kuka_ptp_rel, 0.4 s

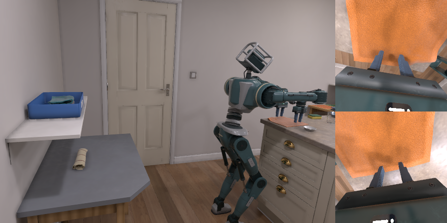R joints 95 33 -100 100 93 -81 -31, 460 -112 947, 1 1 -100, 99 13 1, 40. L joints 99 26 -104 101 96 -79 -9, 436 68 948, 0 0 -100, -99 -12 0, 42. Torso joints 399. Base. Camera -1049 -1551 1426, 27 93 -24, 96 -26 4

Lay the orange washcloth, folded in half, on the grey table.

R: PTP_REL {A1 -0.90, A2 -0.48, A3 -0.51, A4 0.77, A5 -1.00, A6 0.88, A7 0.81}
L: PTP_REL {A1 0.10, A2 1.84, A3 -1.66, A4 2.54, A5 -0.81, A6 1.56, A7 0.98}
SET_torso({t1 1.2})
